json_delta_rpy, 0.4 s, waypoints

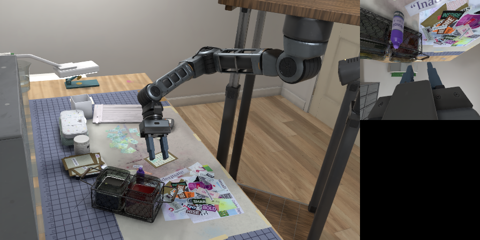R 629 -356 151, 60 48 -63, -71 69 -14, 38. Camera 1564 50 850, -82 -30 -48, -38 92 8

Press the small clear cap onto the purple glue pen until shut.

{"arm": {"position": {"x": 8.4, "y": -5.8, "z": -40.6}, "rotation": {"roll": 0.0, "pitch": 0.0, "yaw": -0.1}, "grip": 0.27}}
